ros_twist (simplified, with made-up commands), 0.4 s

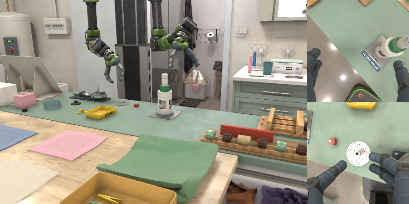R 421 33 139, 35 24 -91, 0 -97 -25, 39, tips 0 -29 146, 12 28 147, -12 27 146. L 487 434 239, 44 24 -87, 47 -88 0, 126, tips 0 75 145, 12 -74 147, -12 -74 147. Base. Camera 1931 544 465, -94 -18 -28, -18 98 -2

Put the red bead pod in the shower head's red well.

right_twist: {linear: {x: 0.095, y: 0.177, z: -0.060}, angular: {x: -0.27, y: 0.37, z: 0.10}}
right_gripper: {position: 0.039}
right_thumb: {thumb_x: 0.000, thumb_y: 0.000, thumb_z: 0.000}
right_index: {index_x: 0.000, index_y: 0.000, index_z: 0.000}
right_middle: {middle_x: 0.000, middle_y: 0.000, middle_z: 0.000}
left_twist: {linear: {x: 0.000, y: 0.000, z: 0.000}, angular: {x: 0.00, y: 0.00, z: 0.00}}
left_gripper: {position: 0.126}
left_thumb: {thumb_x: 0.000, thumb_y: 0.000, thumb_z: 0.000}
left_index: {index_x: 0.000, index_y: 0.000, index_z: 0.000}
left_middle: {middle_x: 0.000, middle_y: 0.000, middle_z: 0.000}
cmd_vel: {linear: {x: 0.000, y: 0.000}, angular: {z: 0.000}}
